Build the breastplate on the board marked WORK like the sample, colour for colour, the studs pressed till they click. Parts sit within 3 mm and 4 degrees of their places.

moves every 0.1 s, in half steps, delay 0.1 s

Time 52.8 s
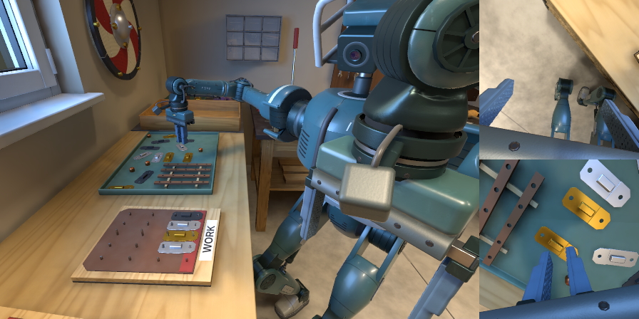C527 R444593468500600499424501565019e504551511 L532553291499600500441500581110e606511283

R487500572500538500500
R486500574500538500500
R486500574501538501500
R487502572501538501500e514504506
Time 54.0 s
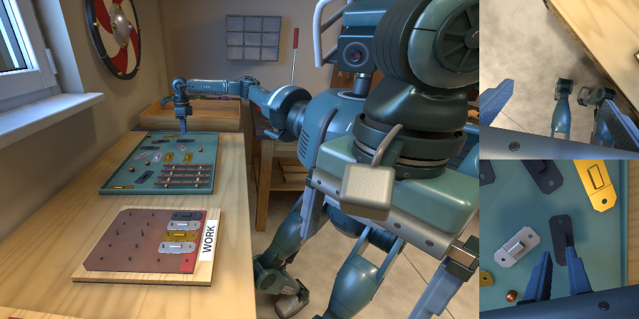C527 R437601511500600500497500600019e511549514 L532553291499600499441500581110e606511283

R499518504501510501500
hold
hold
hold
R501506499
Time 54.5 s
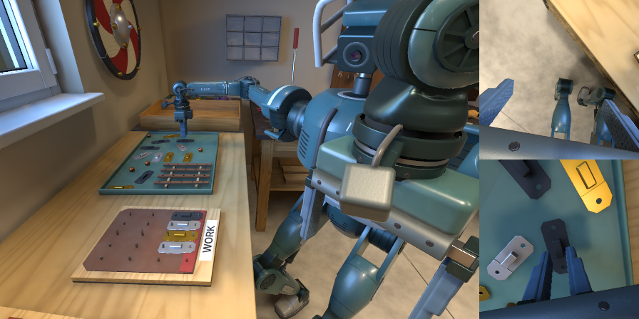C527 R436604512500600500503500600019e511549514 L532553291499600500441500581110e606511283

R501516499
R500522500e494508500
R500524500
R500520500
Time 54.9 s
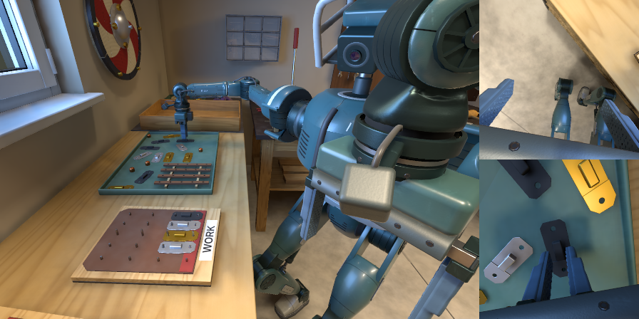C527 R436607512500600500503500600019e511550514 L532553291499600500441500581110e606511283

R500514500
hold
R499502499
R500502500500498500481
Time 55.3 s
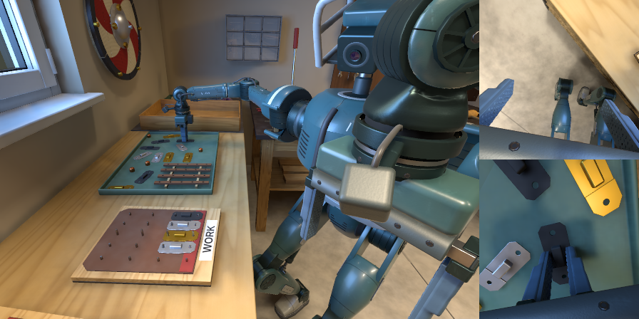C527 R436610512500600500503500600019e511550514 L532553291499600500441500581110e606511283

hold
R500500500
hold
hold
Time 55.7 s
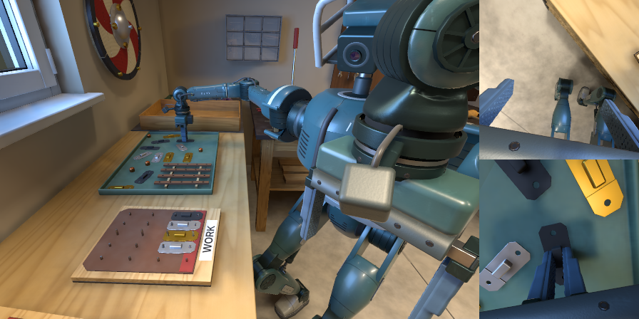C527 R436610512500600500502500600011e511550514 L532553291499600499441500581110e606511283

hold
R500490500
R500480500
R500468500
R500460497
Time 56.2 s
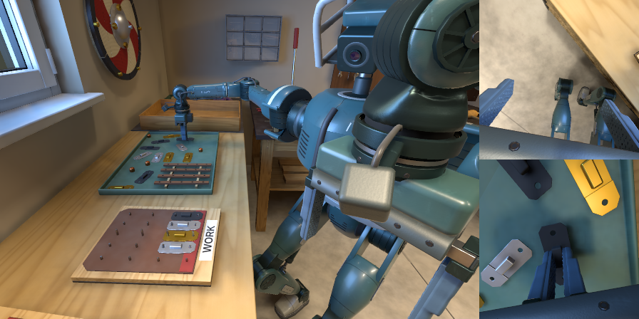C527 R436608512500600500502500600011e511550514 L532553291499600499441500581110e606511283

R503446480
R507438459
R513446428e497506500
R517464401
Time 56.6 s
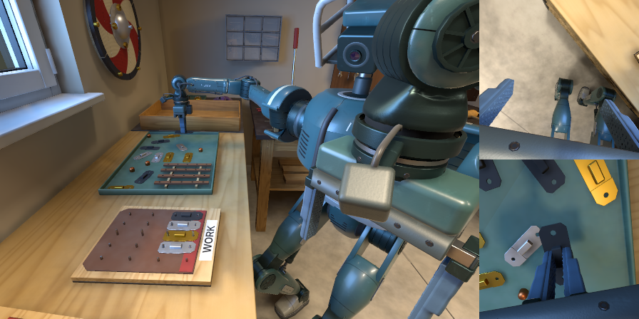C527 R437596506499600500502500600011e511549514 L532553291499600499441500581110e606511284

R517480387
R520492384
R521498385
R521500385
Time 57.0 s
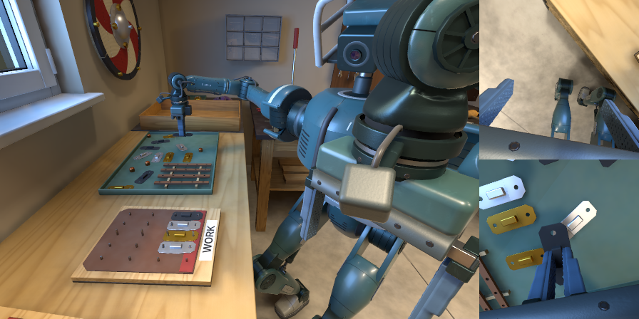C527 R441592483499600501502499600011e509550513 L532553291499600499441500581110e606511283

R518500385499500499500
R518500385
R518500385
R520502384
